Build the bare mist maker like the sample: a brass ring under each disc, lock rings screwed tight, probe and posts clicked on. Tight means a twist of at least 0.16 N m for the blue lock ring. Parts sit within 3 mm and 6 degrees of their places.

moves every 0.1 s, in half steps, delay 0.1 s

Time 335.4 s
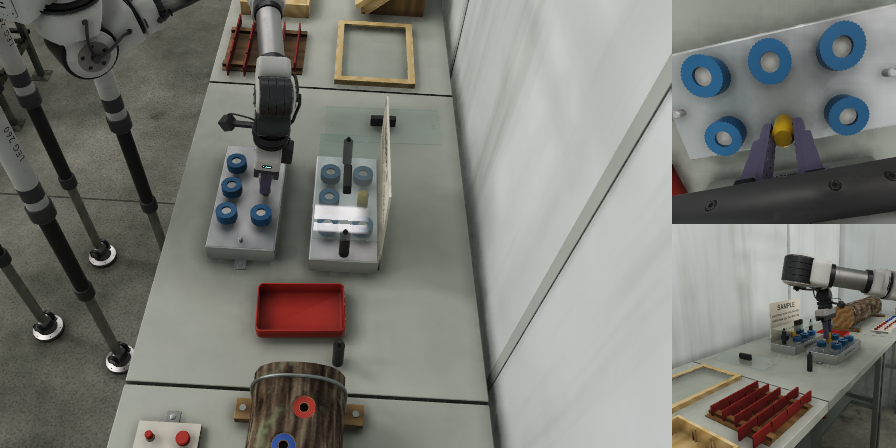C552 R475723452488599500502500600021e463651538

R500524500
R500528500
R500534502
R500538502
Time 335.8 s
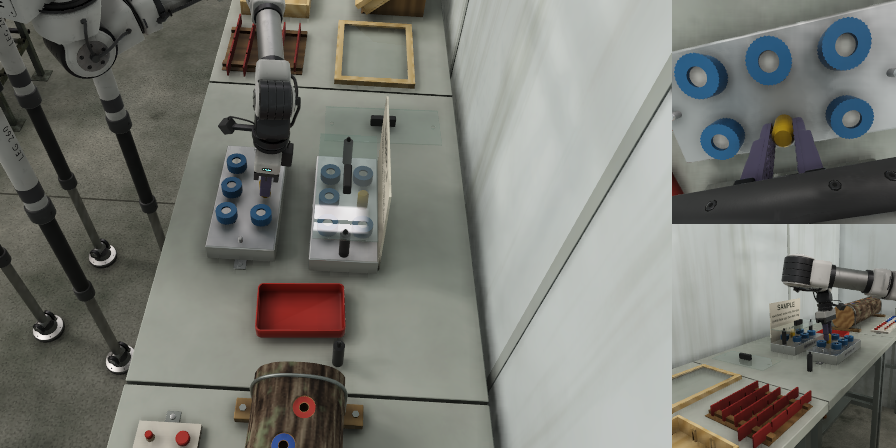C552 R475725452489599500502500600021e463652538

hold
hold
hold
R500514502
R500498502
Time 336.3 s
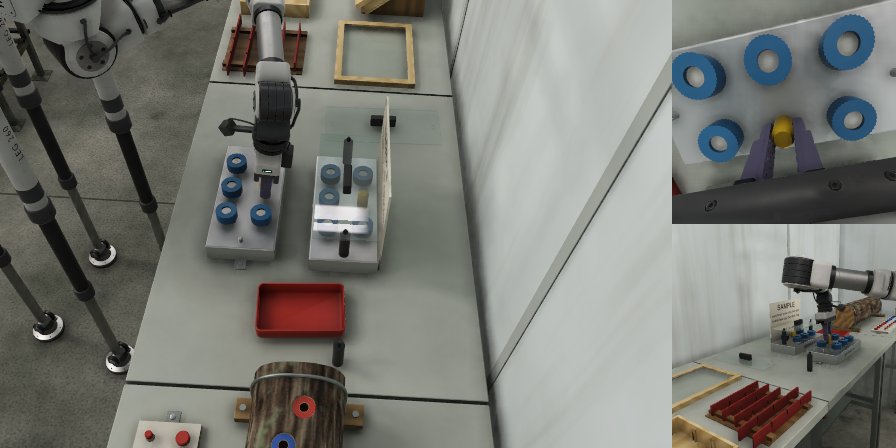C552 R475725452489599499502501600021e464652538

R500496500
hold
hold
R500496500500502500511
hold
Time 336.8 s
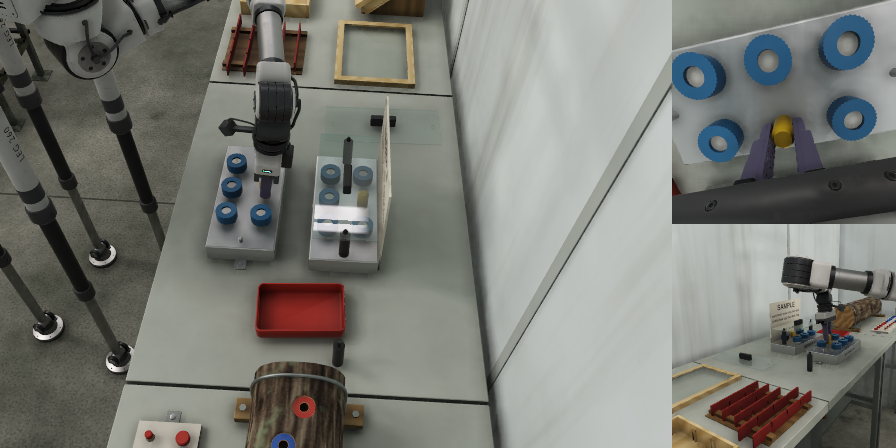C552 R475725452488599500502500600021e463652538

R500496502500500500500
hold
R500500500
hold
hold
